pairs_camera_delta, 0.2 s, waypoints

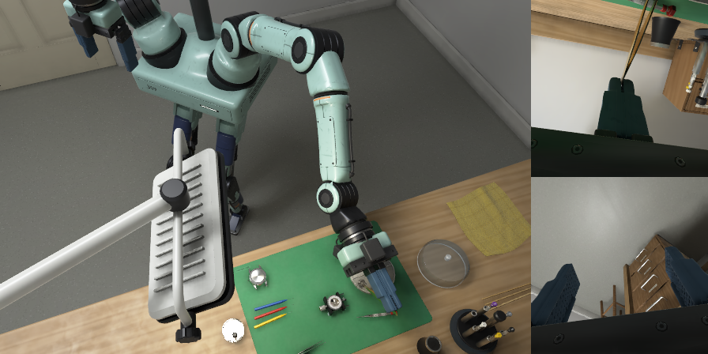R -323 -253 851, 0 57 82, 90 35 -24, 94. L 229 230 738, 38 85 -35, 92 -32 22, 1. Camera 828, 0 -57 -82

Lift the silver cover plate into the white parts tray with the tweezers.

R: position x=+0 y=+0 z=+0 | L: position x=+9 y=+3 z=-2 grip=-1
